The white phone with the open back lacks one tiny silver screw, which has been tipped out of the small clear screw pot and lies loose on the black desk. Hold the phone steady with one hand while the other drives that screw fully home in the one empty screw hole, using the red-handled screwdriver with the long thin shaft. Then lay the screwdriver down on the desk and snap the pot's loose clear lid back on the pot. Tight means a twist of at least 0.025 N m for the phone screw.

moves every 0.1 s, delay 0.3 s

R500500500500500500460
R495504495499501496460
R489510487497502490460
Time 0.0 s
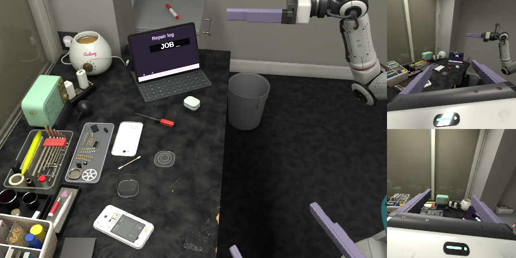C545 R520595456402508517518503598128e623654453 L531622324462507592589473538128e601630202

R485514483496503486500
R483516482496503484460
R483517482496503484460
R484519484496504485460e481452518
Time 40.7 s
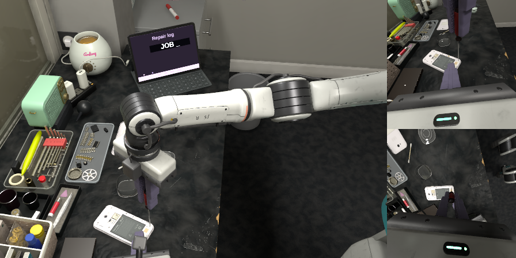C545 R474672368497600500584503446017e547616392 L468696360487558580599500516000e545644278

R499500500502444501500
R500500500502444500500
R500500500502444500500
R500501499502444500500e499500499
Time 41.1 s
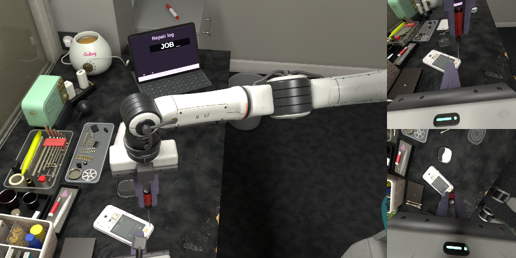C545 R474673368496600500596504529017e547614393 L468696360487558580599500516000e545644278

R500500500502444500500
R500500500502444500500
R499500500502444500500
R500501500502444500500
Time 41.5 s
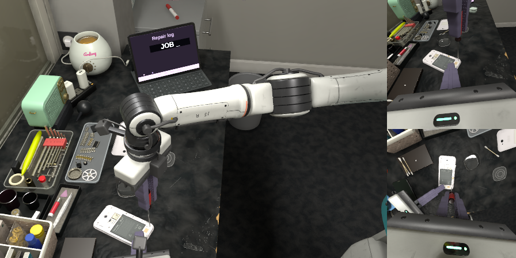C545 R474673368497600500540502592017e546614393 L468696360487558580599500516000e545644278

R500500499501444500500
R500501500501444500500
R499500501502444500500
R500500501502444501500
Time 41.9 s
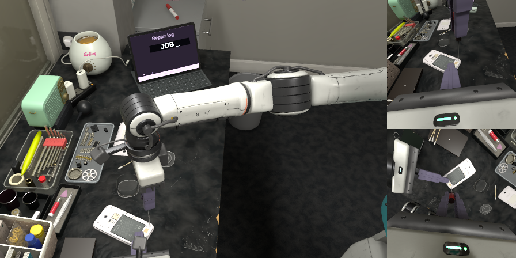C545 R474672368496600500456499590017e546613394 L468696360486558580599500516000e545644278

R500500500502444501500
R500501500502444500500e500501498
R500500500502444500500
R500501500502444500500
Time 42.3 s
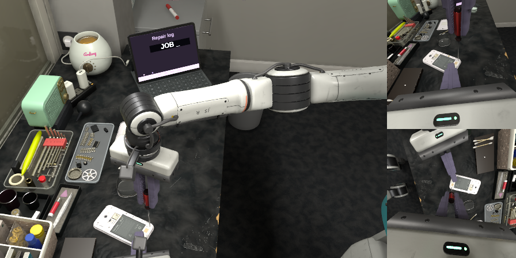C545 R474672368496600499403496525017e546612396 L468696360486558580599500516000e545644278

R500500501502444500500
R500500500503444500500
R499500500503444500500
R499500500502444500500
